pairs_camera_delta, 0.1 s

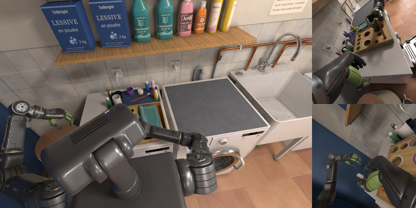R -282 132 778, -89 34 -32, -46 -59 66, 17, tips 15 24 124, 15 69 125, 7 43 72, -9 40 64, -21 39 58. L -515 123 827, 5 70 71, -85 40 -34, 42, tips 15 -19 125, 21 -75 125, 4 -76 126, -13 -76 122, -27 -77 110. Base. Camera 788, -5 -70 -72

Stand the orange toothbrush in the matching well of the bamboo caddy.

R: position x=+2 y=-1 z=+0 grip=+1 thumb thumb_x=+0 thumb_y=+0 thumb_z=+0 index index_x=+0 index_y=+0 index_z=+0 middle middle_x=-1 middle_y=+0 middle_z=+2 ring ring_x=+0 ring_y=+0 ring_z=+2 little little_x=+0 little_y=+0 little_z=+1 | L: position x=+0 y=+0 z=+0 grip=+1 thumb thumb_x=+0 thumb_y=+0 thumb_z=+0 index index_x=+0 index_y=+0 index_z=+0 middle middle_x=+0 middle_y=+1 middle_z=+0 ring ring_x=+0 ring_y=+0 ring_z=+0 little little_x=+0 little_y=+0 little_z=+0 | base forward=+0 left=+0 turn_left=+0.0
